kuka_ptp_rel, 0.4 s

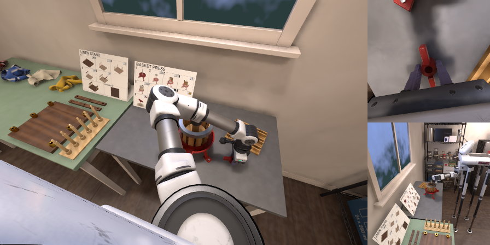R joints -40 93 115 120 100 67 -3, 619 -117 22, -1 0 -100, 98 20 -1, 34. Torso joints 690. Base. Camera 242 25 697, 60 21 -77, 33 -94 0

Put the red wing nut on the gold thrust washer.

PTP_REL {A1 -1.20, A2 2.59, A3 -2.95, A4 1.97, A5 -3.20, A6 1.45, A7 0.41}
GRIP(19.5)
